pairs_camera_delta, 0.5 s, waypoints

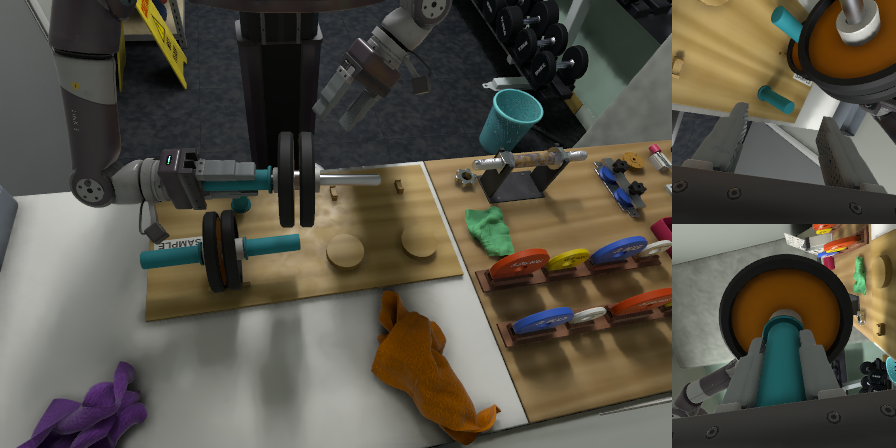R -136 -70 617, 100 -2 8, -6 52 85, 31. L -1 -189 687, -62 68 40, -59 -7 -80, 65. Base. Camera 744, 10 -53 -84

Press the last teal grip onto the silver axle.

R: position x=-1 y=-1 z=-1 rotation rx=+0.0 ry=+0.7 rz=-0.4 grip=-30 | L: position x=-137 y=+51 z=+50 rotation rx=-6.2 ry=+32.2 rz=-8.8 | base forward=+0 left=+0 turn_left=+0.0
